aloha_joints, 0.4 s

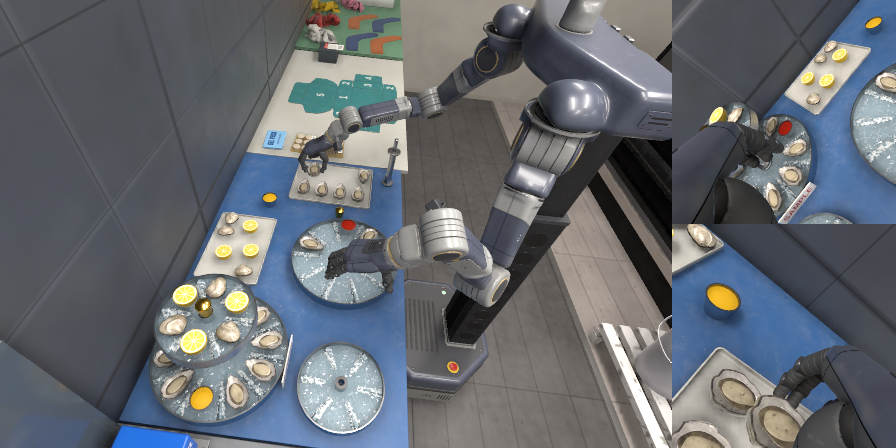R joints 49 39 -80 73 20 -50 32, 577 -219 84, 1 0 -100, 100 -1 1, 43, tips 15 17 124, 23 75 125, 6 75 125, -10 41 57, -22 41 52. L joints 66 31 -22 110 48 -110 -36, 394 389 304, 0 0 -100, -94 34 0, 96, tips 15 12 123, 21 -106 124, 4 -106 125, -13 -107 122, -28 -104 102. Torso joints 725. Base. Camera 442 818 910, 2 -68 -73, -99 -10 6
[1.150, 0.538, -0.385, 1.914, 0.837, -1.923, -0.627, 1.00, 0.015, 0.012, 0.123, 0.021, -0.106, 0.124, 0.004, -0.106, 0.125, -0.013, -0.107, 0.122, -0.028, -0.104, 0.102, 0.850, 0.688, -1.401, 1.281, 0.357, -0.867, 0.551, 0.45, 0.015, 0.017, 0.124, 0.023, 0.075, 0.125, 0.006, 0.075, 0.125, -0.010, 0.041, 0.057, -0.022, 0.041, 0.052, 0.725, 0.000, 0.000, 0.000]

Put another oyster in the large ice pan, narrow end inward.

[1.150, 0.537, -0.385, 1.913, 0.836, -1.922, -0.628, 1.00, 0.015, 0.012, 0.123, 0.021, -0.106, 0.124, 0.004, -0.106, 0.125, -0.013, -0.107, 0.122, -0.028, -0.104, 0.102, 0.793, 0.603, -1.465, 1.454, 0.239, -0.984, 0.628, 0.29, 0.016, 0.028, 0.122, 0.023, 0.070, 0.124, 0.006, 0.068, 0.124, -0.010, 0.044, 0.055, -0.022, 0.042, 0.051, 0.725, 0.000, 0.000, 0.000]
